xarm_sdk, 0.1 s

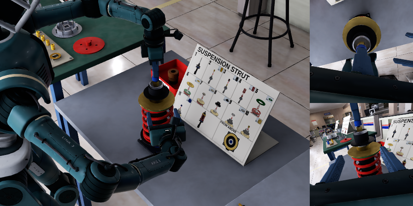R 482 -132 995, 14 99 1, 99 -14 0, 80. L 502 0 1070, 0 2 -100, -18 -98 -2, 0. Base. Camera 148 -1304 2022, 20 75 -63, 96 -29 -4
right.set_servo_cartesian([482.0, -132.3, 995.1, 21.6, -89.6, -119.5])
right.set_gripper_position(615)
left.set_servo_cartesian([502.2, 0.0, 1070.4, -179.1, 0.4, -10.4])
left.set_gripper_position(0)
base.move(0.0, 0.0, 0.0)

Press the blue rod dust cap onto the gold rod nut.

right.set_servo_cartesian([482.0, -132.3, 995.0, 15.6, -89.4, -113.5])
left.set_servo_cartesian([502.2, -0.1, 1065.7, -179.1, 0.4, -10.4])
